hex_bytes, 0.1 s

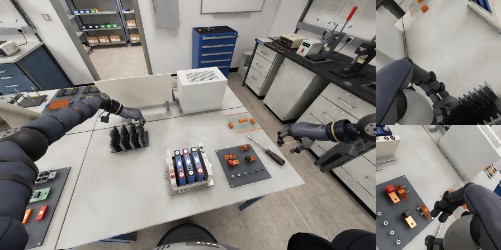R 381 433 282, 0 100 0, -62 0 79, 27, tips 15 26 124, 24 68 125, 6 68 125, -10 40 66, -21 39 60. L -276 560 493, 3 100 1, -97 3 -23, 8, tips 15 -33 124, 24 -56 125, 6 -56 125, -10 -40 66, -21 -39 59. Base. Camera 676, 0 74 67, 100 0 0

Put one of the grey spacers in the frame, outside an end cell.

800800800800800800B568008008008008008008008008008008008008008008007FF7FE7C1800800800FFF8017E77F77F98127FE8008127F8800800800800800800800800800
